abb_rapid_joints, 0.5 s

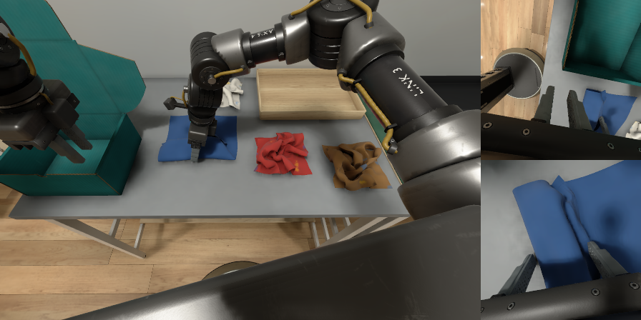R joints 99 6 -108 90 -57 6 101, 537 20 24, 7 25 -97, 97 -26 0, 85. L joints 134 33 -116 125 -69 30 75, 426 228 203, 0 0 -100, 97 -25 0, 22. Torso joints 628. Base. Head -14 55. Camera 120 -17 512, 56 -14 -82, -24 -97 0
T_ROB_R: MoveAbsJ [99.1,5.6,-108.5,90.1,-57.3,6.4,101.3], vmax, fine, tool0;
T_ROB_R: g_MoveTo 85.2;
T_ROB_L: MoveAbsJ [134.4,33.1,-115.7,125.4,-69.0,30.0,74.6], vmax, fine, tool0;
T_ROB_L: g_MoveTo 22.4;
Set_torso [627.6];
Set_base [0.0,0.0,0.0];
Set_head [-13.9,55.1];

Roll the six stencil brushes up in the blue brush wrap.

T_ROB_R: MoveAbsJ [98.5,5.5,-108.7,89.9,-57.1,5.9,101.1], vmax, fine, tool0;
T_ROB_R: g_MoveTo 82.2;
